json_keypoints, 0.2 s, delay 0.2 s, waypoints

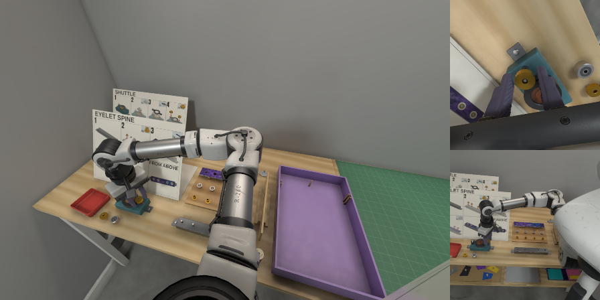R 675 152 60, 1 -1 -100, -52 85 -1, 32. Base. Camera 250 -28 590, 71 -25 -65, -33 -94 0
{"arm": {"points": [673.8, 152.5, 180.2, 688.6, 129.6, 60.5, 661.5, 174.3, 60.0]}, "base": [0.0, 0.0, 0.000]}

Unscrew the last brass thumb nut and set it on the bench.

{"arm": {"points": [673.7, 152.4, 181.4, 667.4, 127.1, 61.4, 683.0, 177.0, 61.5]}, "base": [0.0, -0.1, 0.000]}
